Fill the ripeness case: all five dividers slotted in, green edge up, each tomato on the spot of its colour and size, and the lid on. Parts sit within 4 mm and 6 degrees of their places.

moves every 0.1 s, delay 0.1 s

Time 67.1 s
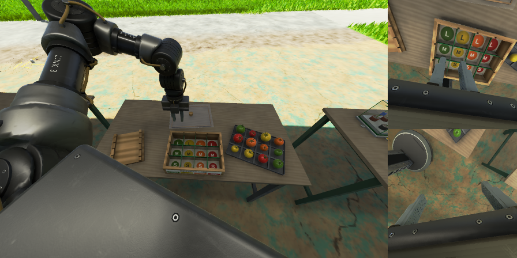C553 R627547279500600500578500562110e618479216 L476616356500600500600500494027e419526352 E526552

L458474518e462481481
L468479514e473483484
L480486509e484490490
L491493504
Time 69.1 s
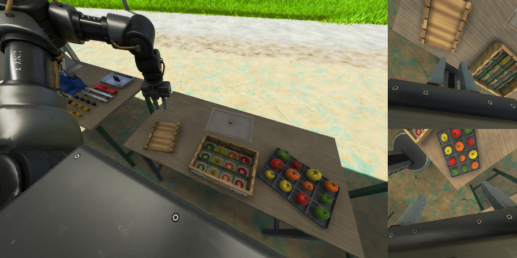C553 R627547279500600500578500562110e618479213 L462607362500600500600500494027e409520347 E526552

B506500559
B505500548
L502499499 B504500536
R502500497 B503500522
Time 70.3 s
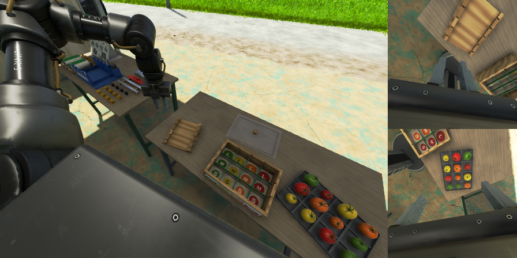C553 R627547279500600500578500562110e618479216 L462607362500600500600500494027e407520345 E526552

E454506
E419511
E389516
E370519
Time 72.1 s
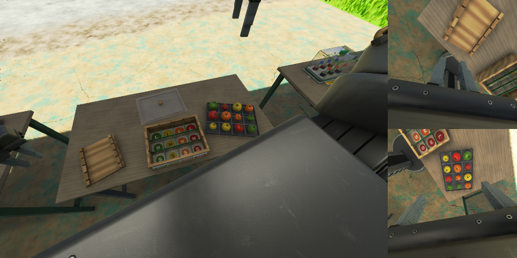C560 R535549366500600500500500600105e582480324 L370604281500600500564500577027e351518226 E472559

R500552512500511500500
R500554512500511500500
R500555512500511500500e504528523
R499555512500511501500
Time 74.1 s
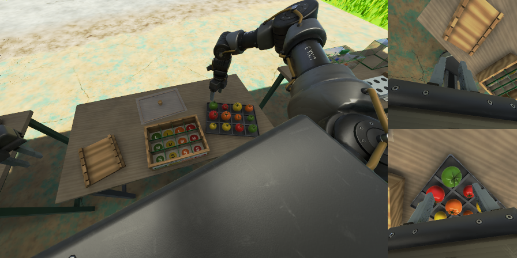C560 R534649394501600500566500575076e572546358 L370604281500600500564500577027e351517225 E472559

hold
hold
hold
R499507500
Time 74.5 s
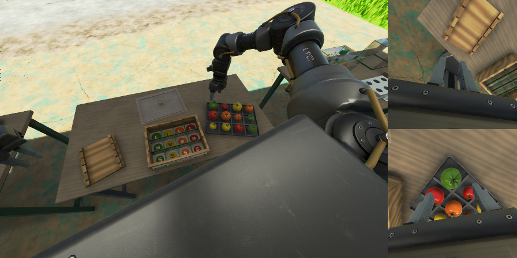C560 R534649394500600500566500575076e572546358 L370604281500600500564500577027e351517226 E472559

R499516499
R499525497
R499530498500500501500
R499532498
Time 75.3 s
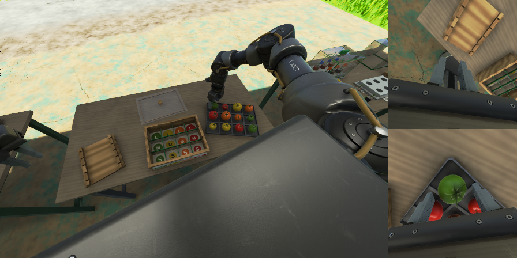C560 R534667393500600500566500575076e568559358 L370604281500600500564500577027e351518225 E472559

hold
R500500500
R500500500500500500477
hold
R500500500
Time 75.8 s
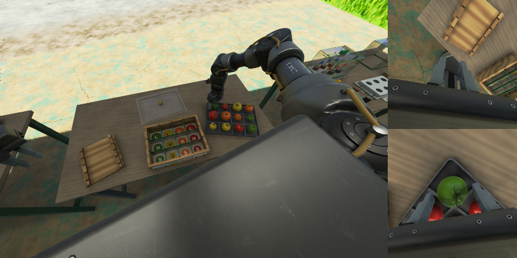C560 R534669393500600500566500575071e568561358 L370604281500600500564500577027e351518226 E472559

hold
hold
hold
hold
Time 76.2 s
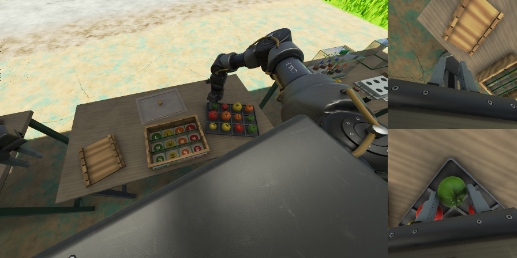C560 R534669393500600500566500575056e568561358 L370604281500600500564500577027e351518225 E472559

R500499500500500500496
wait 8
R500494500
R500487499
R500478499
R499470499
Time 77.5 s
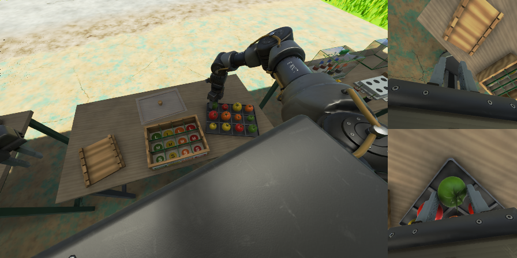C560 R534667393500600500566500575056e568560358 L370604281500600500564500577027e351518225 E472559

R495460497500499500500
R489454493500498500500
R477458486500497500500
R466468478500497500500
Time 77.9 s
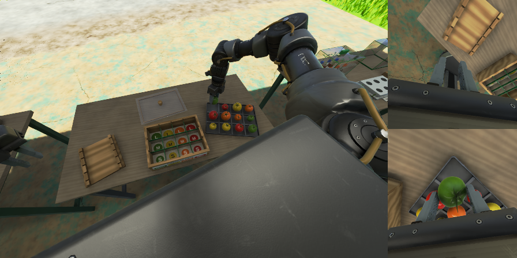C560 R531650391500600500565500576056e572548358 L370604281500600500564500577027e351518225 E472559

R457481472499497500500
R453492471499497500500
R452499470500497499500
R451500470500497500500e462499502
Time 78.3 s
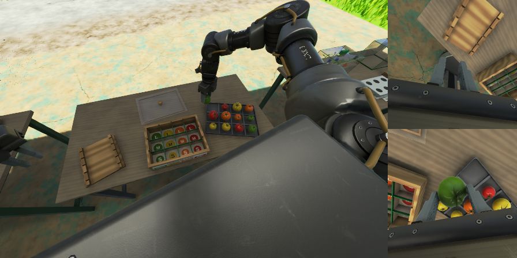C560 R514644381500600500562500579056e561546360 L370604281500600500564500577027e351518226 E472559

R452499469500497500500
R453499469500497500500
R453500469500497500500
R452500470500497501500
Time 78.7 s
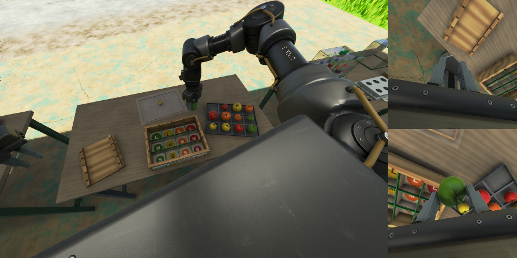C560 R496644370500600500559500581056e549546360 L370605281500600500564500577027e351518226 E472559

R451500470500497501500
R452500470500497500500
R453499470500497500500
R452499469500497500500
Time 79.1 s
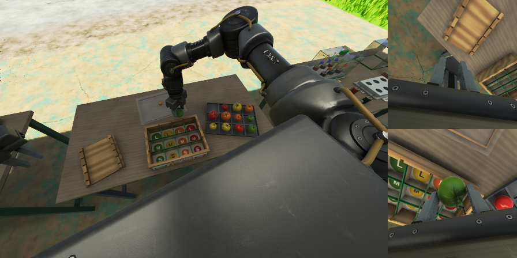C560 R477644358500600500555500583056e531548357 L370605281500600500564500577027e351518225 E472559

R452500469500497500500e452502482
R453502470500497500500e452501479
R455503471500497501500
R459504474500497501500
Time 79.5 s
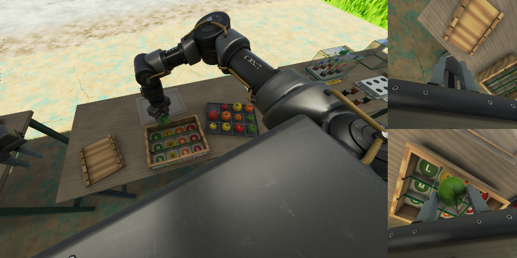C560 R455644345500600500551500586056e508549347 L370604281500600500564500577027e351517225 E472560

R469505480
R479504487
R491502494
hold
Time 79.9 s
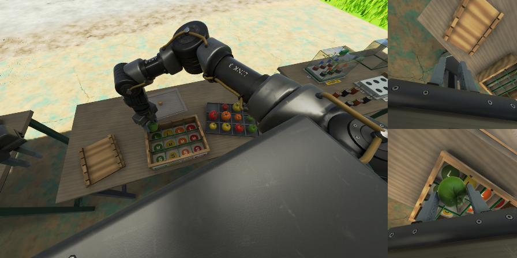C560 R443646337500600500549500587056e499552342 L370604281500600500564500577027e351518226 E472559

hold
hold
hold
R500508500
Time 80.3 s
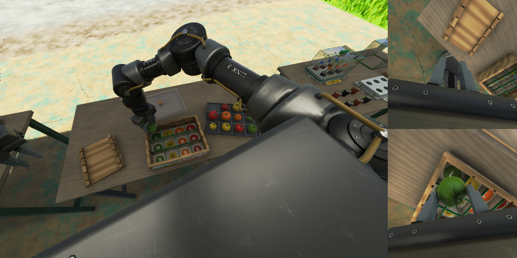C560 R443646337499600500549500587056e499552342 L370604281500600500564500577027e351518225 E472559

R500517501
R500527500500499499500
R500531501
R500532499500500500500
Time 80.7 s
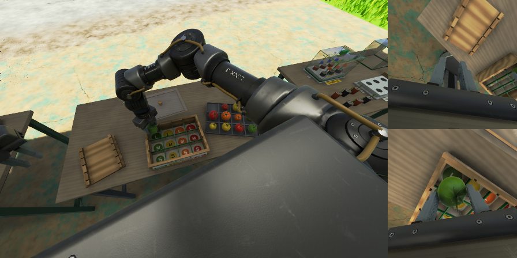C560 R443652338500600500549500587056e498556341 L370604281500600500564500577027e351518226 E472559

R500528500
R500522500
R501516500500500500510
R501509500500500500504
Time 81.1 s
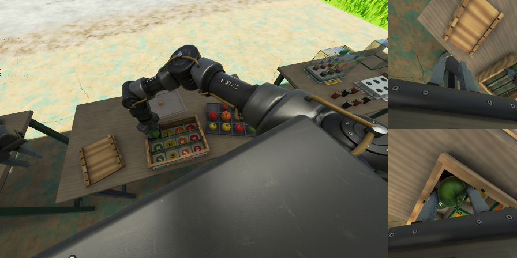C560 R443665337500600500549500587056e496565338 L370604281500600500564500577027e351518225 E472559

R500503500
hold
hold
hold
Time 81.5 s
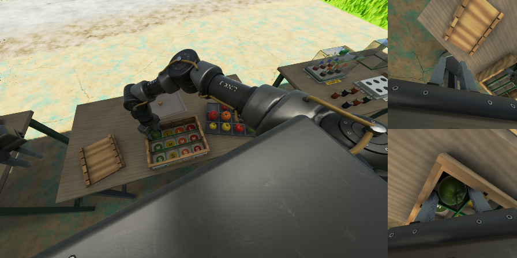C560 R443666337500600500549500587060e495566338 L370604281500600500564500577027e351518226 E472559

R500496500
R500489500
R500480500
R502473501
R511465504
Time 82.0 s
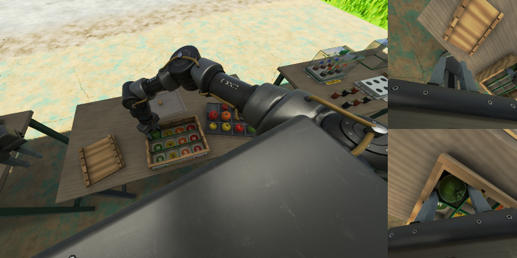C560 R443661337500600500549500587060e497561339 L370604281500600500564500577027e351518225 E472559

R523461509500500500517
R538470516
R549483521
R555494523
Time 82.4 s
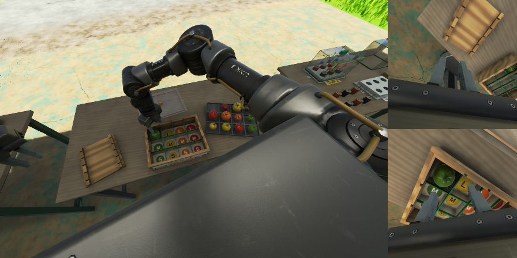C560 R451649341500600500549500587062e506553347 L370605281500600500564500577027e351518226 E472559

R556498523e552492523
R556500522e552493519
R554500522e551493516
R555500522
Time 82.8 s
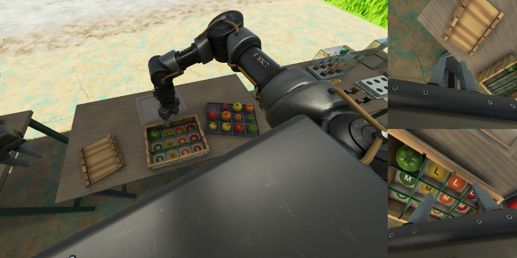C560 R476647351500600500549500587077e532549357 L370604281500600500564500577027e351517225 E472560

R556500522
R556500523
R555500523
R554500523
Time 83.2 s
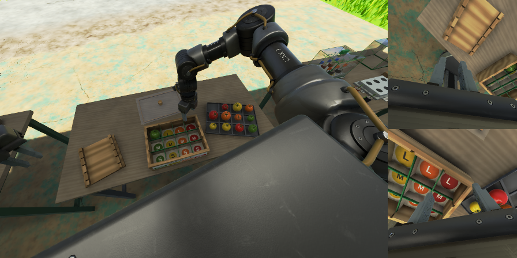C560 R498647359500600500549500587077e554548360 L370604281500600500564500577027e351517225 E472559

R554500522
R555500522e549494495
R556500523
R555500523
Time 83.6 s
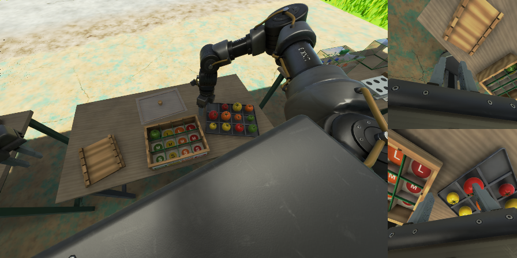C560 R518647367500600500549500587077e570547359 L370604281500600500564500577027e351518225 E472560

R554500523
R555500523
R555500522
R554500522
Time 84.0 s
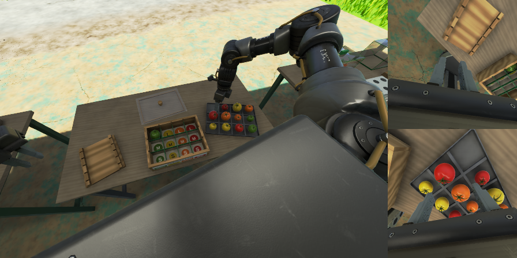C560 R543648377500600500549500587077e591547352 L370605281500600500564500577027e351518226 E472559

R554501522
R552502521
R548504520
R537504515
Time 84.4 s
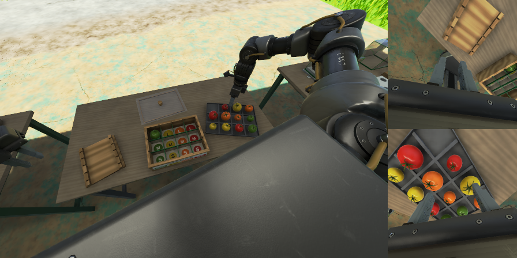C560 R564648386500600500549501587077e601547347 L370605281500600500564500577027e351518226 E472559

R525504510
R511502505
hold
hold
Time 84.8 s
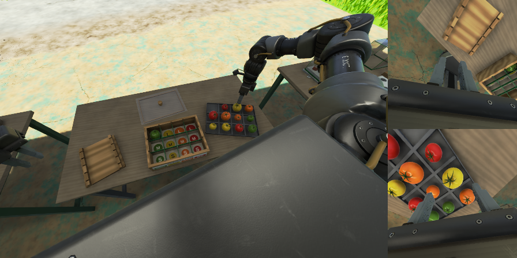C560 R573650389500600500549500587077e603548346 L370605281500600500564500577027e351518226 E472559

hold
hold
R500507500
R500515500
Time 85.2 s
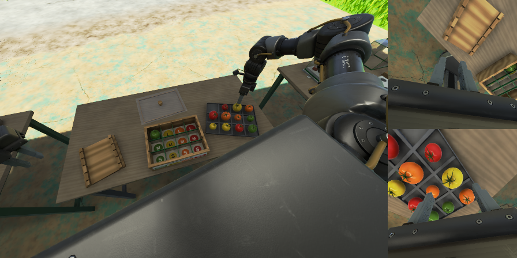C560 R573650389500600500549500587077e603549347 L370605281500600500564500577027e351518226 E472559

R500525500
R500530501
R500532500
R500530500
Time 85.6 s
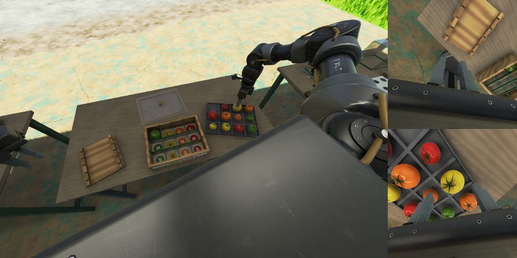C560 R573660390500600500549500587077e599555348 L370605281500600500564500577027e351518226 E472559

R500525500
R500518500
R500509499
R500503499
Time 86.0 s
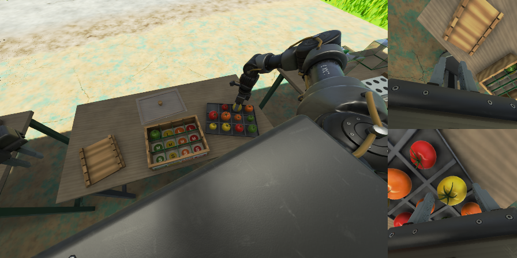C560 R573670390500600500549500587077e597560349 L370605281500600500564500577027e351518226 E472559

hold
R500500500501500500477
hold
R500500500500500500500
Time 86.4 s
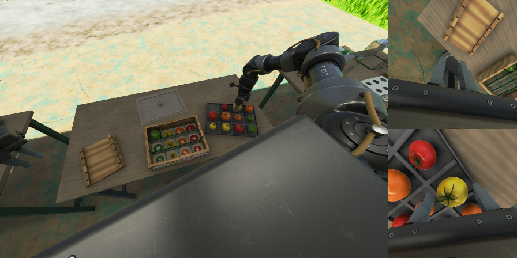C560 R573670389500600500549500587077e597560349 L370605281500600500564500577027e351518226 E472559

hold
hold
R500499500
hold
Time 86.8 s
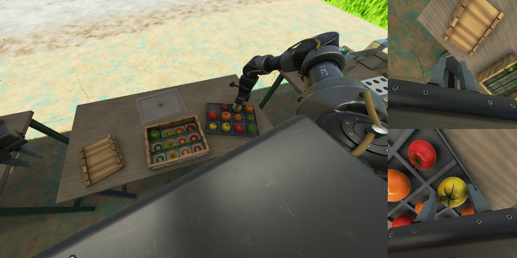C560 R573670389500600500549500587056e597560349 L370605281500600500564500577027e351518225 E472559

R500499500500500500495
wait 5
R500494500
R500487500
R500478500
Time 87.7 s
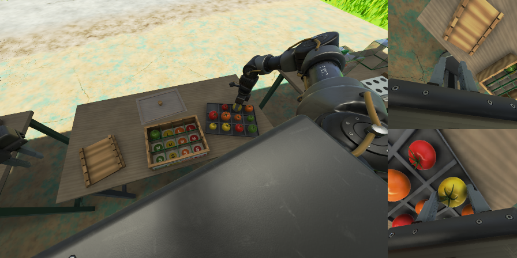C560 R573669389500600500549500587055e597559349 L370605281500600500564500577027e351518225 E472559

R499470499
R495459497
R488453494
R474457488
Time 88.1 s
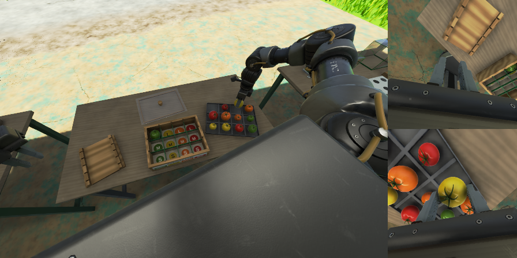C560 R572655389500600500549500587055e602551347 L370605281500600500564500577027e351518225 E472559

R460468483
R450482479
R447493478
R446498476e471496514
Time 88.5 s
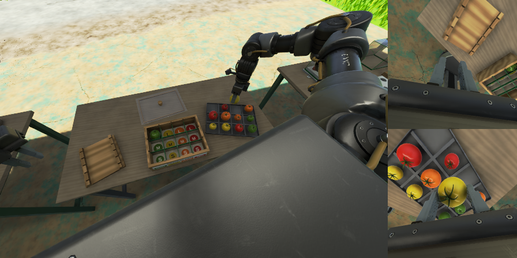C560 R559644384500600500549499587055e599547348 L370605281500600500564500577027e351518226 E472559

R446500476
R446500476
R446500476
R446499477
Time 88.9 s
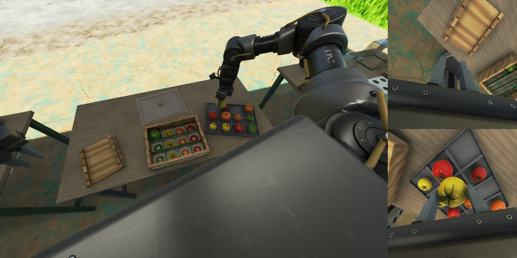C560 R534645373500600500549500587055e582547356 L370605281500600500564500577027e351518226 E472559

R446499477
R446500476e452500508 Le501500500
R446500476e451500507
R446499476e449500504
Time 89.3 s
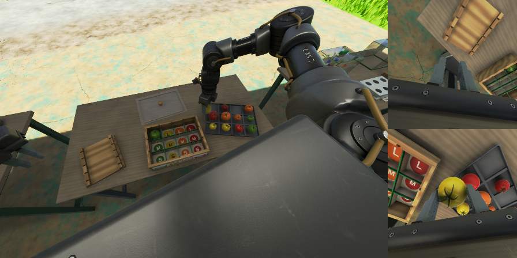C560 R515645365500600500549500587055e568548359 L370605281500600500564500577027e351518226 E472559

R446499476
R446500476
R446500476
R446500477
